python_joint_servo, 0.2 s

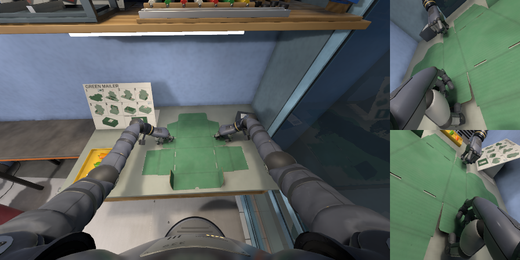R joints 47 12 -20 32 67 -75 -94, 617 -175 12, 2 8 -100, 12 99 8, 19, tips 17 22 108, 17 69 107, 6 44 74, -10 40 66, -21 39 60. L joints 38 17 -21 47 67 -73 -83, 599 184 10, 2 -8 -100, -22 97 -8, 20, tips 17 -22 108, 17 -70 108, 6 -44 74, -10 -40 66, -22 -39 60. Torso joints 796. Base. Head 0 50. Camera 127 0 703, 64 0 -77, 0 -100 0
right.servo_j([0.816, 0.213, -0.355, 0.556, 1.163, -1.310, -1.645])
right.gripper.move(0.019)
right.move_thumb(0.017, 0.022, 0.108)
right.move_index(0.017, 0.069, 0.107)
right.move_middle(0.006, 0.044, 0.074)
right.move_ring(-0.010, 0.040, 0.066)
right.move_little(-0.021, 0.039, 0.060)
left.servo_j([0.668, 0.288, -0.359, 0.826, 1.176, -1.279, -1.457])
left.gripper.move(0.020)
left.move_thumb(0.017, -0.022, 0.108)
left.move_index(0.017, -0.070, 0.108)
left.move_middle(0.006, -0.044, 0.074)
left.move_ring(-0.010, -0.040, 0.066)
left.move_little(-0.022, -0.039, 0.060)
torso.move(0.796)
base.move(0.000, 0.000, 0.000)
head.move(-0.001, 0.874)

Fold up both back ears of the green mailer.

right.servo_j([0.788, 0.225, -0.358, 0.667, 1.157, -1.341, -1.565])
right.gripper.move(0.017)
right.move_thumb(0.018, 0.025, 0.106)
right.move_middle(0.006, 0.044, 0.075)
right.move_ring(-0.010, 0.040, 0.065)
left.servo_j([0.661, 0.295, -0.363, 0.901, 1.167, -1.304, -1.391])
left.gripper.move(0.017)
left.move_thumb(0.017, -0.024, 0.107)
left.move_index(0.017, -0.069, 0.108)
left.move_ring(-0.010, -0.040, 0.065)
left.move_little(-0.021, -0.039, 0.060)
base.move(0.000, 0.000, 0.001)
